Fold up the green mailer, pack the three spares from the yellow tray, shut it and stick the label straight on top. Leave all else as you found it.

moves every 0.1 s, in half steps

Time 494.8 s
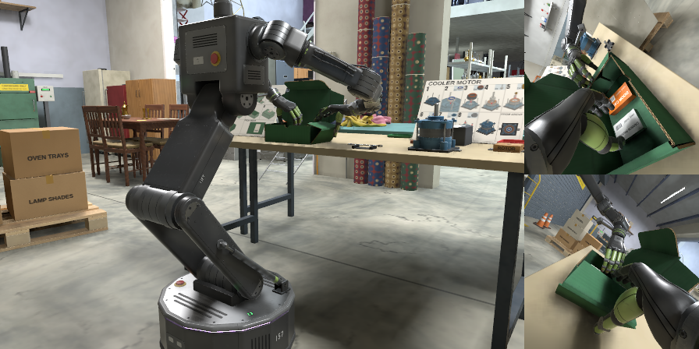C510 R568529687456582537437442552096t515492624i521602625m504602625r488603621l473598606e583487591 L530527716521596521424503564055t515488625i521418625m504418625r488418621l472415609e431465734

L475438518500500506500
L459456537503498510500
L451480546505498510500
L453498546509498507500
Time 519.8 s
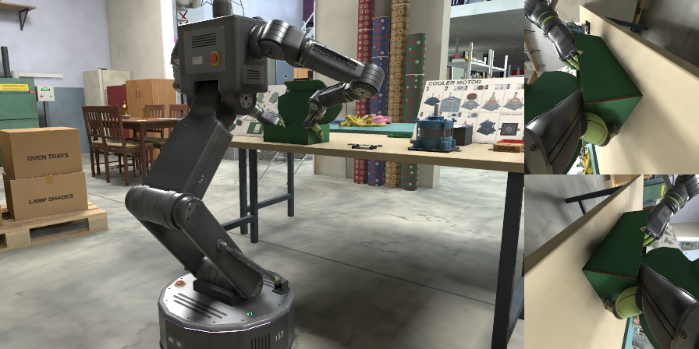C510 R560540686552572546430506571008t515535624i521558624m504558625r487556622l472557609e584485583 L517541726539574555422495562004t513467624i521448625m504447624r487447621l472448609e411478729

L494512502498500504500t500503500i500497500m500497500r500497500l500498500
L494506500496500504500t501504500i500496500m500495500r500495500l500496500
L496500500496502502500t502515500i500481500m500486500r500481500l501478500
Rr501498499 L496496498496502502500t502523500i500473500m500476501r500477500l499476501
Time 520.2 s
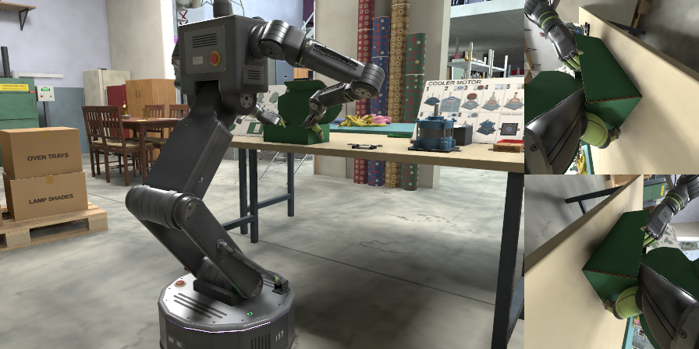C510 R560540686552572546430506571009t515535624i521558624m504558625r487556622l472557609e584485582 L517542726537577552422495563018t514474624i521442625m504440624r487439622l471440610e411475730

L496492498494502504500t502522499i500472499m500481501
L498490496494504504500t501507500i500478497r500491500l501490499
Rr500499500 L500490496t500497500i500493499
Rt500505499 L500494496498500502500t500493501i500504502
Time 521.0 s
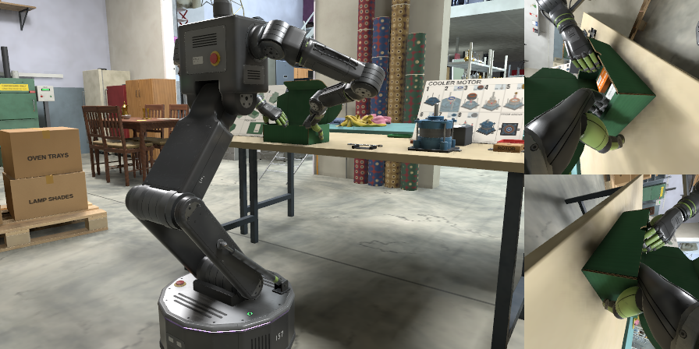C510 R560540686552572546429505570009t515535624i521558624m504558625r487556622l472557609e584485582 L516535726527588540424494565050t515486624i521420625m504421625r487420622l472418609e417462734

L502440500479500520500
L502432500479498518500e518460505
L502432502477498520500e522464504
Re502496500 L502436502476500522500
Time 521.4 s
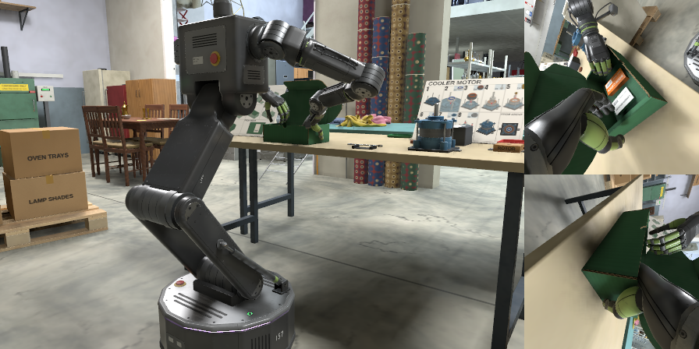C510 R560540686552572546429505570009t515534624i521558624m504558625r487556622l472557609e584485582 L516521726513596526425493565050t515486624i521421625m504421625r487420622l472418609e421453735

L504444502472500524500
L506452504472500526500
L504472502481500517500
hold
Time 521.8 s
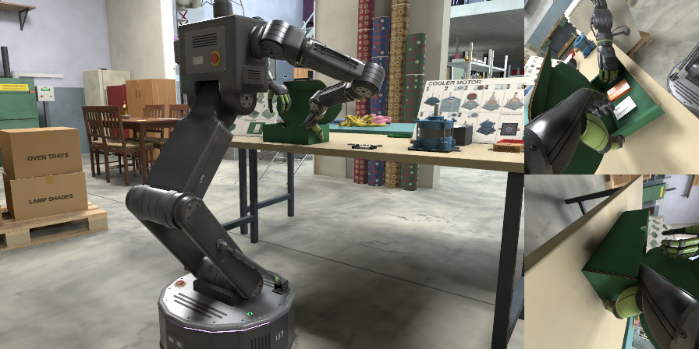C510 R560540686551572546429505570009t515535624i521558624m504558625r487556622l472557609e585484582 L517512726498600507426493567050t515486624i521421625m504421625r487420622l472418609e428450735

hold
hold
hold
hold
L496500500
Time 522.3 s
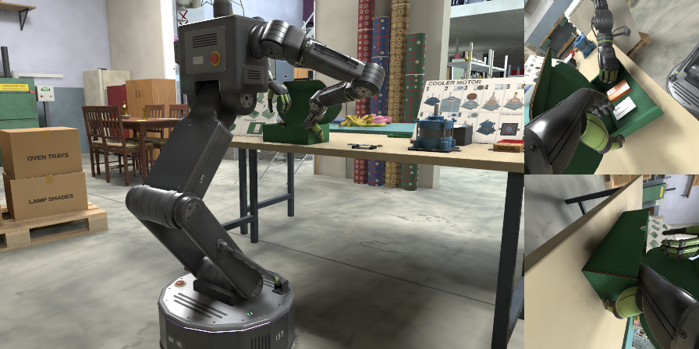C510 R560540686551572546429505570009t515535624i521558624m504558625r487556622l472557609e585484582 L517512726497600507426493567050t515486624i521421625m504421625r487420622l472418609e428450735

hold
hold
hold
R500500498500498502500t500503499i500502501m500502500r500501500l500502500 L469484492t500510500i500490500m500490500r500490500l500490499
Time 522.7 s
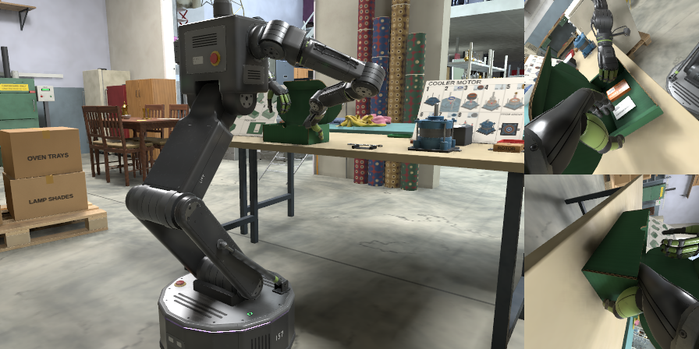C510 R560540686551572546429505570009t515535624i521558624m504558625r487556622l472557609e585484582 L516512726497600507426493567050t515486624i521421625m504421625r487420622l472418609e428451735

R502498498498498504500t500494500i500510502m500510501r500505500l499510501 L441468487
R500498498496498504500t500484500i500518501m500518501r499518501l499519501 L431454487498494496500m500492500
R500498498496498504500t500481500i500518500m500518500r500521500l500520500 L439448489495486492500
R500498498496498504500t500484500 L448442496493476488500
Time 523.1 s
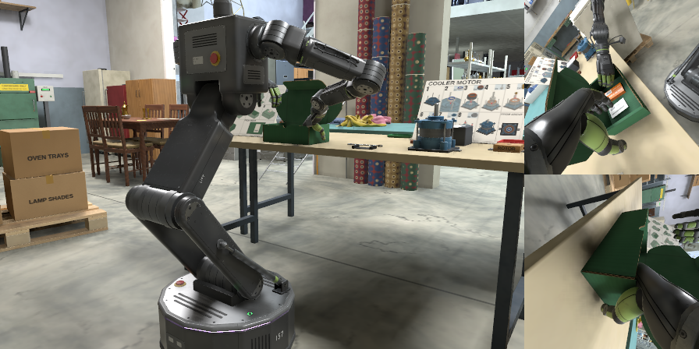C510 R560540686548575545428505569039t515521625i521574626m504574626r487572623l471575610e586482583 L504503724500600506422496563069t515495624i521411625m504411626r487410622l472408608e412448733

R502498496494498506500t500493500r501508499l501507499 L456436499491470485500
R502498498494498506500 L460432501491468483500e418488472
R500498498496498504500 L460432501490466481500
R500496498498500502500 L458432501490466481500
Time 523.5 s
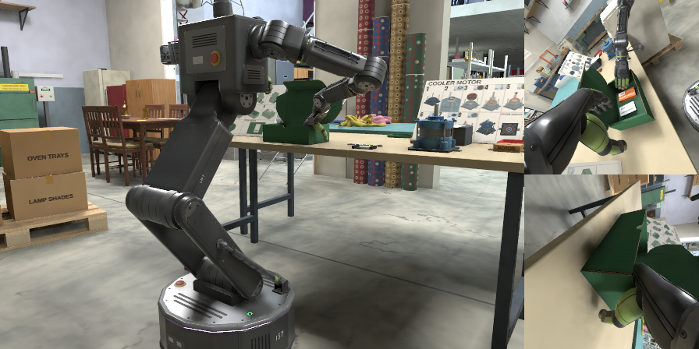C510 R560541686545579543427505568051t515514624i521579625m504579625r488580622l472582609e587479584 L495489724512599501410511542070t515496624i521411625m504411626r487410622l472408608e393446727

R500496498496500502500 L458432501491466483500
R500482500489500509500 L460432503491466483500
R502466502481500517500 L460432503490466481500
R504454502479500520500 L460432501490466481500
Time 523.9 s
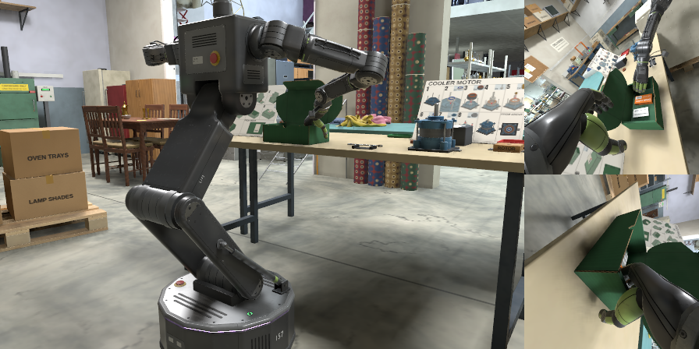C510 R560537686539585536427505568051t515514625i521579625m504579625r488580622l472582609e588473587 L486474725527596500405526516070t515496624i521411625m504411626r487410622l472408608e378448718

R502448502479500520500 L462438499491468483500
R500438500479500518500 L476462498493480490500
R502430500479500518500 L492486499
R504432502477500520500
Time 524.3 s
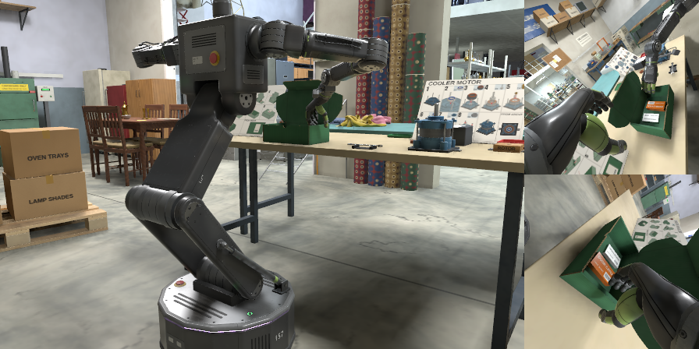C510 R560525686527594522426506567051t515514625i521579625m504579625r488580622l472582609e590463591 L481466726534594500406534500070t515496624i521411625m504411626r487410622l472408608e371449712

R504436502476500522500
R502442504472500524500
R502454502472498526500e497478538
R500472500481498517500
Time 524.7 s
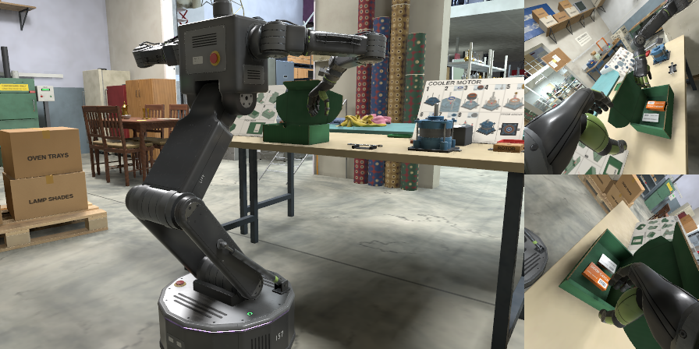C510 R560513686510599502424506565051t515514625i521579625m504579625r488580622l472582609e590457598 L481466726534594500406534500070t515496624i521411625m504411626r487410622l472408608e371449712

hold
hold
hold
hold
hold
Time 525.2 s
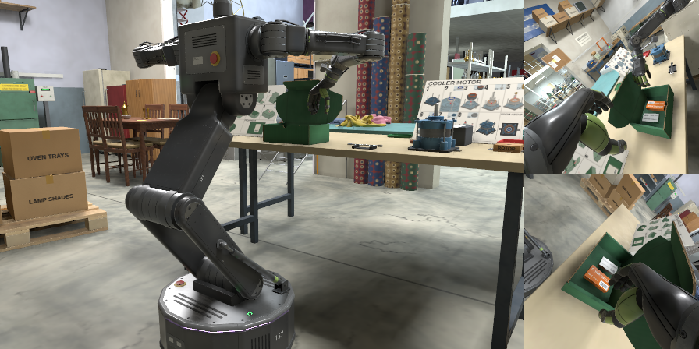C510 R560512686507600499424506565051t515514625i521579625m504579625r488580622l472582609e590457600 L481466726534594500406534500070t515496624i521411625m504411626r487410622l472408608e371450712

R502500496 L502496498
L502496496
hold
hold
hold
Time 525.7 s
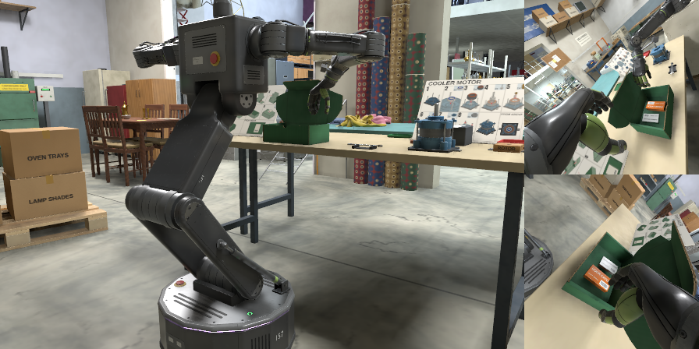C510 R561512686508600499424506565051t515514625i521579625m504579625r488580622l472582609e590457599 L481465726534594500406534500070t515496624i521411625m504411626r487410622l472408608e372449712

R497480462
R496458428502504502500
R504442421506512504500
R511436429511520507500
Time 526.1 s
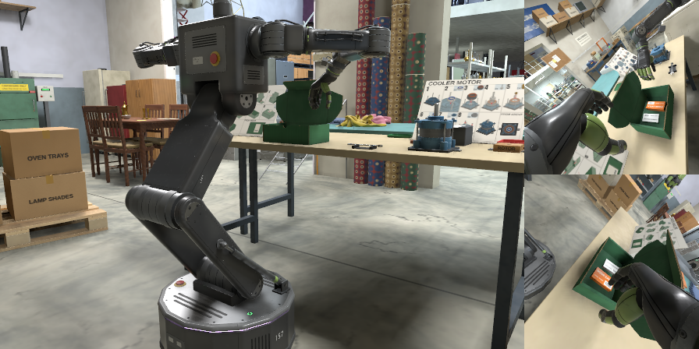C510 R561505674507600501427504568051t515514625i521579625m504579625r488580622l472582609e591454586 L481465726534594500406534500070t515496624i521411625m504411626r487410622l472408608e371450712

R517428440515530513500
R522422448517536515500
R524420452517536515500
R524420450519536515500
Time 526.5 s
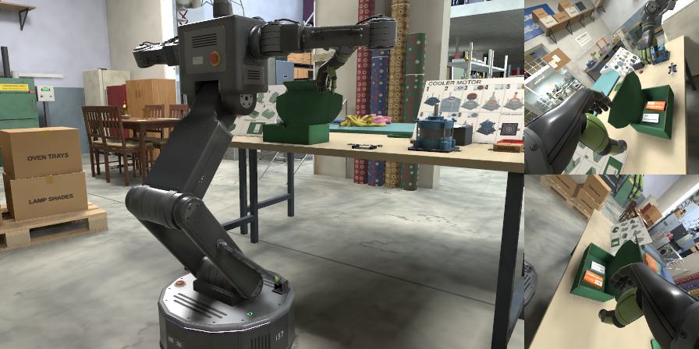C510 R565489663499599513446488583051t515514625i521579625m504579625r488580622l472582609e588451564 L482465725534594500406534500070t515496624i521411625m504411626r487410622l472408608e372449712

R524420450519538515500
R522420450519538515500
R522422450519536513500
R521428454517534513500
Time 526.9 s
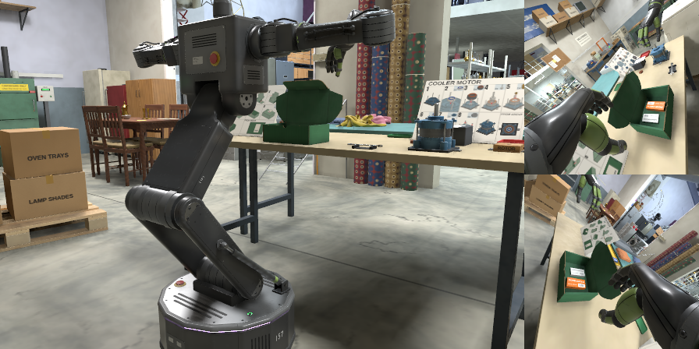C510 R570471653495596529474471592051t515514625i521579625m504579625r488580622l472582609e580450545 L482465725534594500406534500070t515496624i521411625m504411626r487410622l472408608e372449712

R512454473511520509500
R503484492
hold
R502500502498500500500
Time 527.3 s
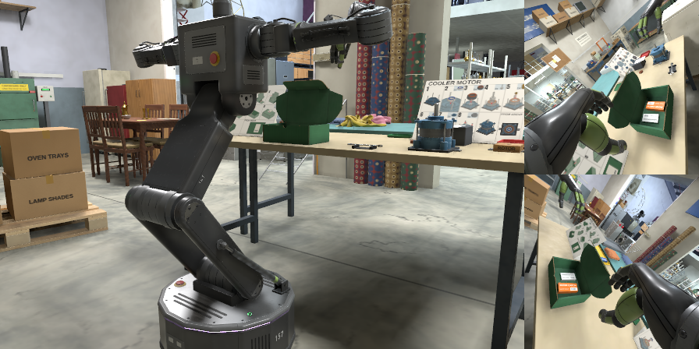C510 R572465650494594534483465592051t515514625i521579625m504579625r488580622l472582609e577450540 L481465725534594500406534500070t515496624i521411625m504411626r487410622l472408608e372449712

hold
R500498498
hold
B500502499
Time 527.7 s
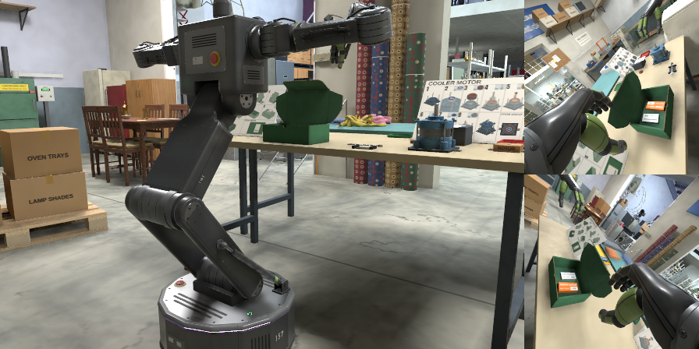C510 R572465650494594534484466593051t515514625i521579625m504579625r488580622l472582609e577450540 L482465725534594500406534500070t515496624i521411625m504411626r487410622l472408608e372449712

B499506498
B498510497
B497514496
B496518495
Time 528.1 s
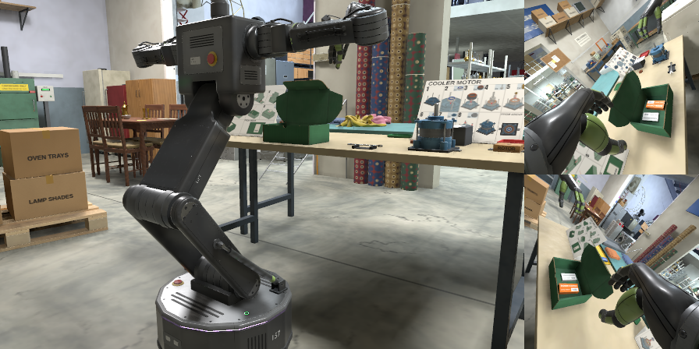C510 R569466651494594534484466593051t515514625i521579625m504579625r488580622l472582609e573450541 L479465727534594500406534501070t515496624i521411625m504411626r487410622l472408608e369449715

B495522494
B494526492
B494530491
B494534490
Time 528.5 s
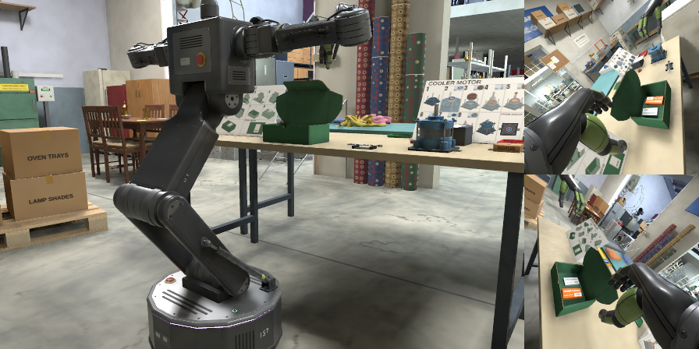C510 R560465653495594534486466593051t515514625i521579625m504579625r488580622l472582609e561450544 L472465732534594499406534503070t515496624i521411625m504411626r487410622l472408608e361449722

R496498502 B493537489
B492540488
B491544487
B490547486
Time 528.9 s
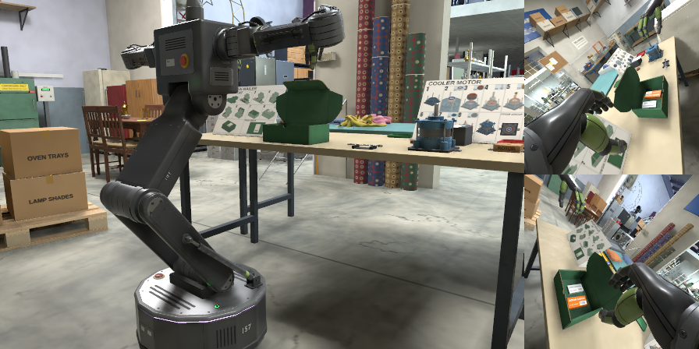C510 R546466659496594534490466593051t515514625i521579625m504579625r488580622l472582609e543450549 L461465740534594498406534506070t515496624i521411625m504411626r487410622l472408608e350449734

B490550485
B490552485
B489556484
B488558483
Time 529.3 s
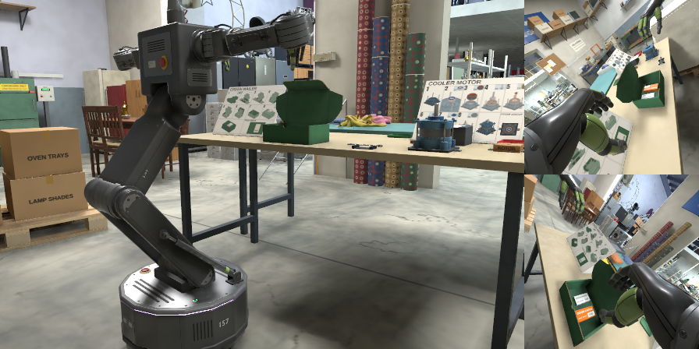C510 R529465665497594534494466594051t515514625i521579625m504579625r488580622l472582609e519450557 L448465750534594496407534510070t515496624i521411625m504411626r487410622l472408608e335449751

B488560482
B488562481
B488564481
B487566480
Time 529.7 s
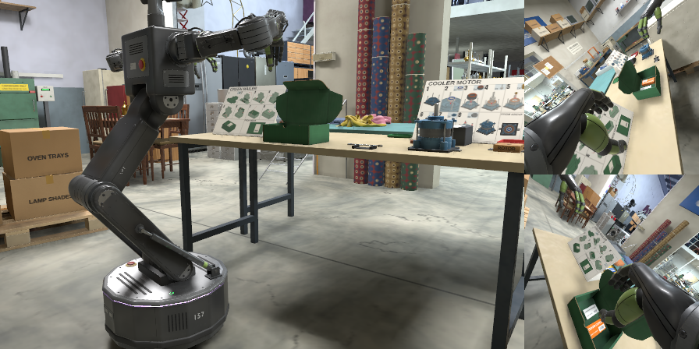C510 R505465676500594534500466594051t515514625i521579625m504579625r488580622l472582609e492450567 L429465766534594494407534516070t515496624i521411625m504411626r487410622l472408608e319449772

B487567480
B487568480
B487569480
B487570479
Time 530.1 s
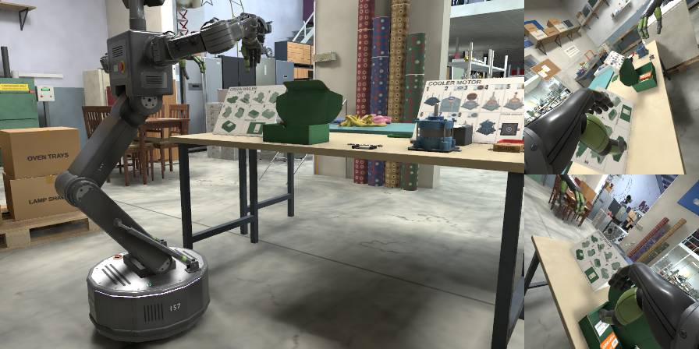C510 R486465687502594534505466594051t515514625i521579625m504579625r488580622l472582609e462450580 L414465780533594492408534521070t515496624i521411625m504411626r487410622l472408608e302449795

B486570479
B486570479
B486570479
B487571479
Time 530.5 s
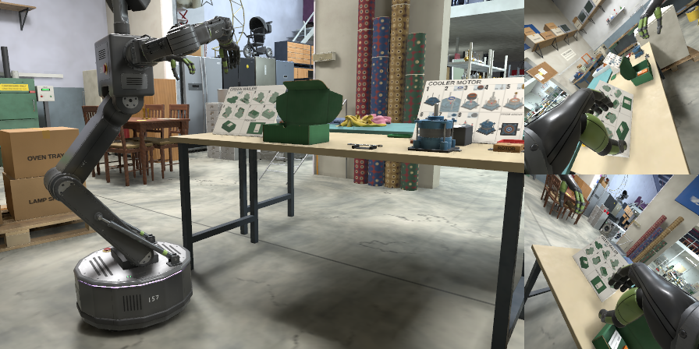C510 R460465702504594534511466593051t515514625i521579625m504579625r488580622l472582609e433450596 L396465801533594490410534528070t515496624i521411625m504411626r487410622l472408608e287449821

B487570479
B487569479
B487567480
B487566481
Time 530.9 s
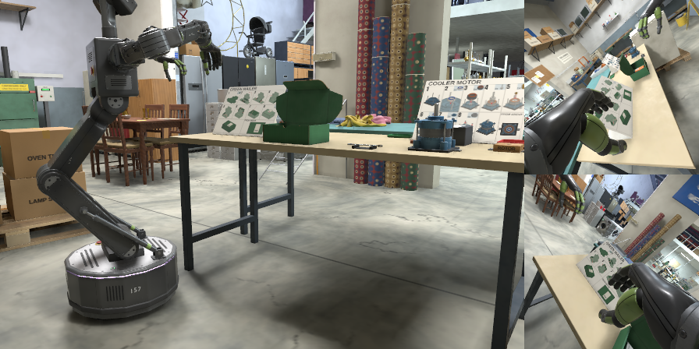C510 R439465718506594534517466592051t515514625i521579625m504579625r488580622l472582609e405450613 L381465820532594488412534533070t515496624i521411625m504411626r487410622l472408608e274449847

B487565481
B487563481
B488561482
B489559483
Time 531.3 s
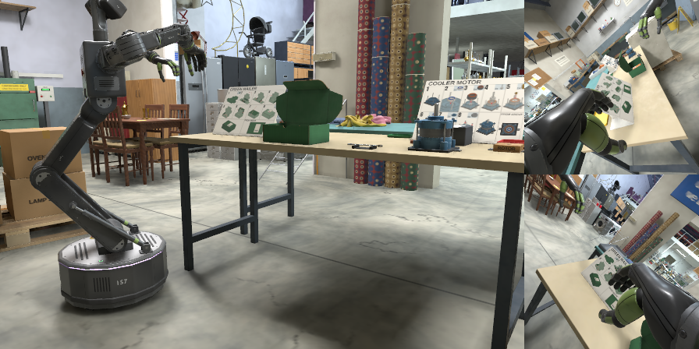C510 R420465733508594533523466591051t515514625i521579625m504579625r488580622l472582609e380450630 L368465838531594486414534538070t515496624i521411625m504411626r487410622l472408608e262449871

B489557483
B489554483
B490551484
B491548486
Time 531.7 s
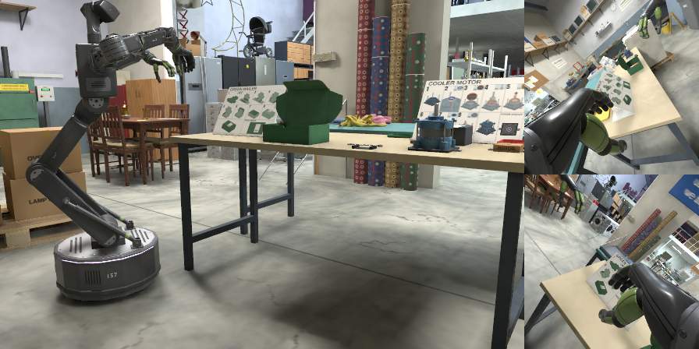C510 R406465745510594533527466590051t515514625i521579625m504579625r488580622l472582609e360450646 L359465853531594484416534542070t515496624i521411625m504411626r487410622l472408608e254449893

B491545487
B491542488
B492539488
B493536489
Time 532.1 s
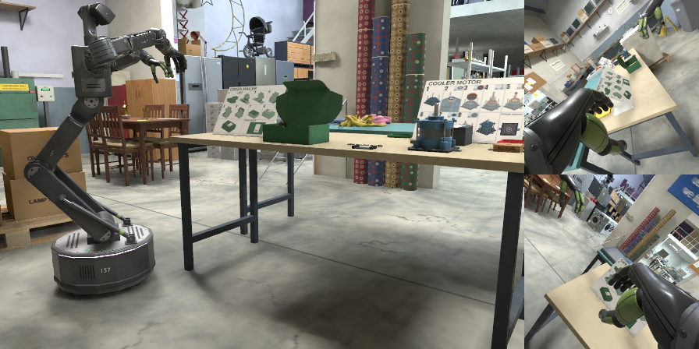C510 R393465758511594532531466589051t515514625i521579625m504579625r488580622l472582609e345450660 L351465868530594483418534546070t515496624i521411625m504411626r487410622l472408608e249449910

B494532491
B494527492
B495524493
B496520494
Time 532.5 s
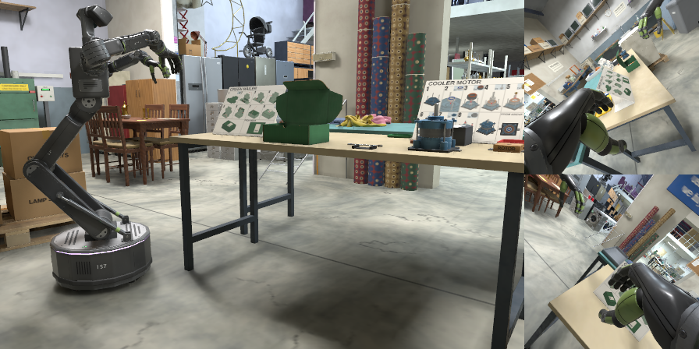C510 R386465766512594532533466588051t515514625i521579625m504579625r488580622l472582609e334450669 L346465877529594482419534548070t515496624i521411625m504411626r487410622l472408608e245449921

B497516495
B497512496
B498508498
hold
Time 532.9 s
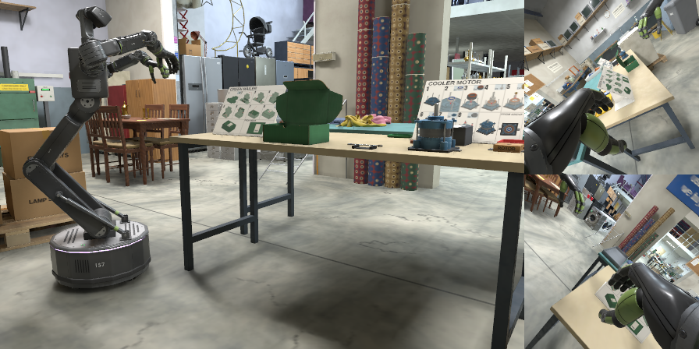C510 R382465770512594532534466588051t515514625i521579625m504579625r488580622l472582609e330450673 L344465881529594482420534549070t515496624i521411625m504411626r487410622l472408608e244449926

B501503497
B504507492
B508513485
B512520478
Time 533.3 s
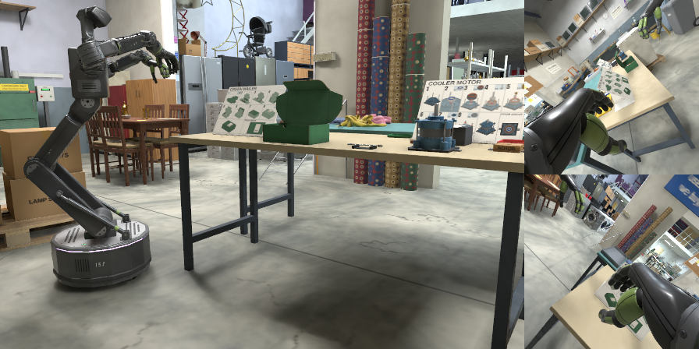C510 R382465769513594532536465587051t515514625i521579625m504579625r488580622l472582609e328450675 L347465881529594482421534551070t515496624i521411625m504411626r487410622l472408608e247449930

B516526470
B520532463
B523537457
B526542453
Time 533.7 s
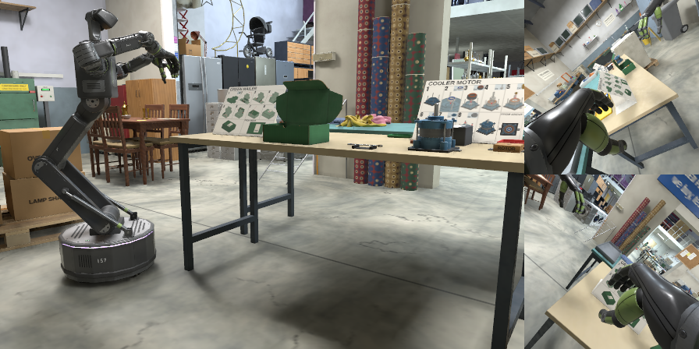C510 R383465774516594530545466582051t515514625i521579625m504579625r488580622l472582609e318450685 L360465889527594479427534559070t515496624i521411625m504411626r487410622l472408608e266450948

B529546447
B532549442
B534552439
B536556436
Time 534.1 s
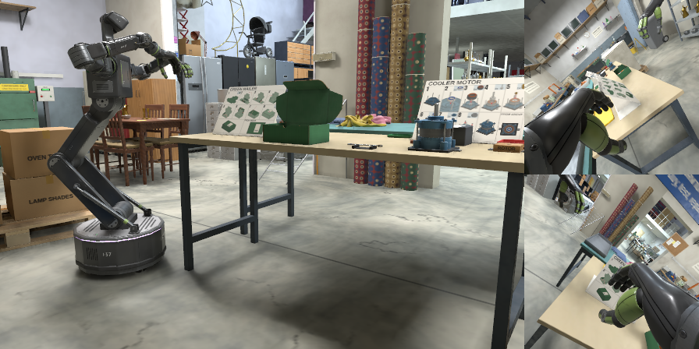C510 R384465779521594527559466573051t515514625i521579625m504579625r488580622l472582609e306450703 L381465896523594474438534571070t515496624i521411625m504411626r487410622l472408608e299449971

B537558433
B539559431
B539559431
B539559431
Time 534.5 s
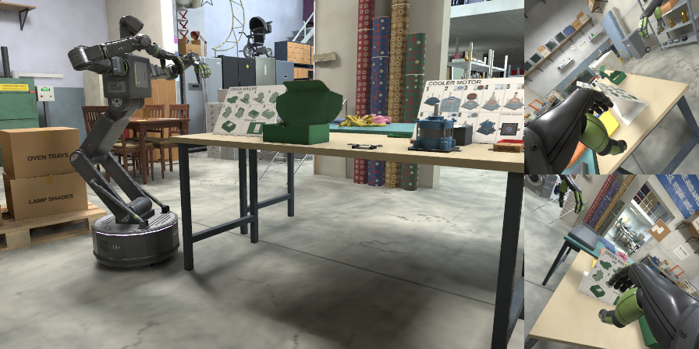C510 R387465786526594522573466560051t515514625i521579625m504579625r488580622l472582609e295450727 L409465901517594470454534582070t515496624i521411625m504411626r487410622l472408608e344449990

B538558431
B538557433
B536556436
B534553438
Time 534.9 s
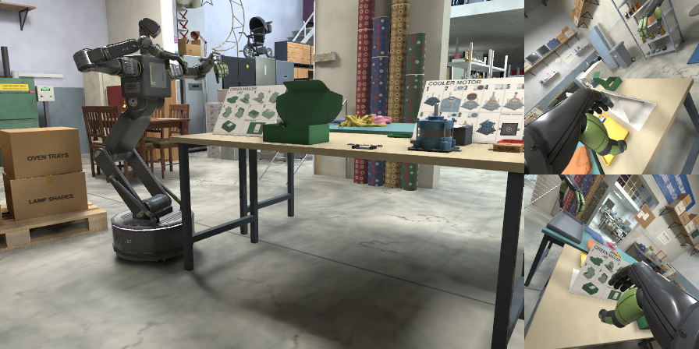C510 R391465790530594517582466546051t515514625i521579625m504579625r488580622l472582609e289450752 L433465900511594468470534589070t515496624i521411625m504411626r487410622l472408608e391449999

B532550442
L498498496 B530546447
B526542452
B523537457
